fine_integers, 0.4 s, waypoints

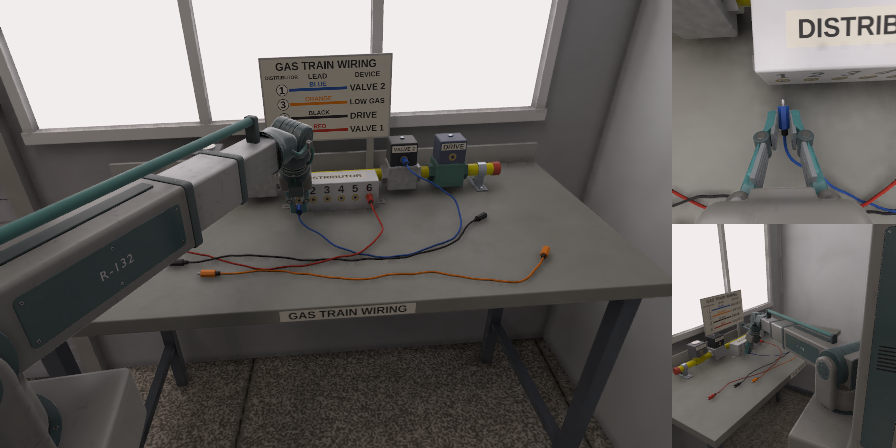R 692 -376 50, 42 -4 -91, -10 -100 0, 14. Base. Camera -258 -321 558, 85 -13 -51, -17 -99 -3
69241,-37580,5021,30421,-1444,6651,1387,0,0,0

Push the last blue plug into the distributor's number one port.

70981,-37758,5031,30426,-1438,6650,0,1,-4,5
